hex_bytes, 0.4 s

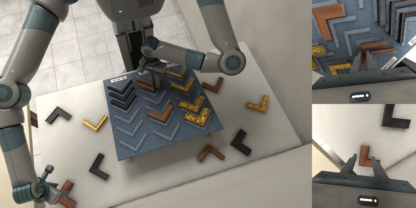R -457 1031 -13, 0 100 0, 87 0 -49, 57. L -22 996 507, 6 98 -19, -88 15 46, 18. Base. Camera 1086, -2 93 37, 100 2 0

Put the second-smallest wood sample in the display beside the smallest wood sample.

8078047FA8008008008E57F67F4806800800800FFF800800800
